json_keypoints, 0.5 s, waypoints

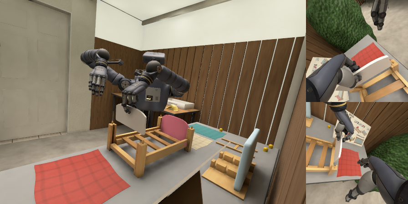R 443 -361 292, 0 0 -100, 100 0 0, 96, tips 15 -12 123, 21 106 124, 4 106 125, -13 107 122, -28 104 102. L 596 -224 244, -1 1 -100, -50 86 1, 1, tips 15 -36 124, 23 -53 125, 6 -53 125, -10 -43 56, -22 -42 51. Base. Camera 1195 -282 390, -95 26 -16, 24 96 13
{"right": {"points": [443.0, -361.1, 412.4, 385.0, -361.0, 292.4, 501.0, -361.0, 292.4], "thumb": [14.9, -12.0, 123.1], "index": [21.1, 105.6, 124.2], "middle": [3.9, 106.3, 125.3], "ring": [-12.5, 106.7, 121.6], "little": [-28.2, 104.4, 102.2]}, "left": {"points": [596.2, -224.2, 364.4, 590.1, -214.2, 244.5, 600.9, -232.8, 244.3], "thumb": [14.7, -36.5, 123.6], "index": [23.1, -52.9, 125.3], "middle": [5.7, -53.0, 124.9], "ring": [-10.4, -43.2, 55.8], "little": [-21.9, -41.9, 51.0]}, "base": [0.0, 0.0, 0.000]}

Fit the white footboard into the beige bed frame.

{"right": {"points": [443.0, -360.4, 412.8, 385.0, -360.4, 292.8, 501.0, -360.4, 292.8]}, "left": {"points": [596.6, -229.8, 347.8, 591.0, -221.1, 227.9, 601.1, -238.4, 227.8], "thumb": [18.7, -74.5, 102.6], "index": [18.4, -32.9, 115.2], "middle": [4.7, -34.4, 113.7], "ring": [-10.7, -43.6, 55.5], "little": [-21.2, -41.0, 51.8]}}
